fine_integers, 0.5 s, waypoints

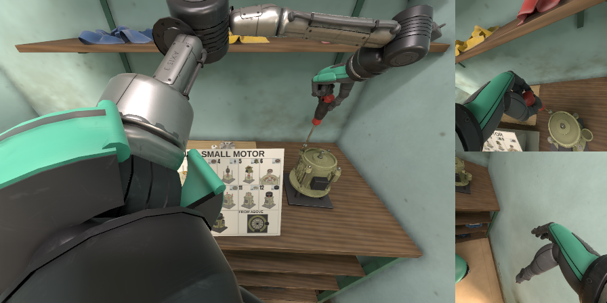R 259 -376 481, 0 0 -100, 99 14 0, 96, tips 15 -12 123, 21 106 124, 4 106 125, -13 107 122, -28 104 102. L 541 299 390, 27 11 -96, -18 -97 -17, 14, tips 12 -26 124, 15 -66 125, 7 -45 63, -10 -43 56, -22 -42 51. Base. Head 57 39. Camera 50 72 581, 42 65 -63, 84 -55 -1
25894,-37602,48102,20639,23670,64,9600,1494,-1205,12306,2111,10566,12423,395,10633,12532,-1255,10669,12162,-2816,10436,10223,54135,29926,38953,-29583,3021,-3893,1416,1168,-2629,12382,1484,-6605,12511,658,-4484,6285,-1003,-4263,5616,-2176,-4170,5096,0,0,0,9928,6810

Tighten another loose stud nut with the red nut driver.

25948,-37647,48079,20638,23667,61,9600,1492,-1200,12307,2112,10562,12425,393,10631,12533,-1256,10666,12164,-2816,10434,10224,54179,29967,38602,-28874,7961,-3454,0,1820,-6415,10801,2194,-2995,10723,654,-4525,6336,-1047,-4245,5676,-2125,-4106,5154,43,-37,0,9915,6810
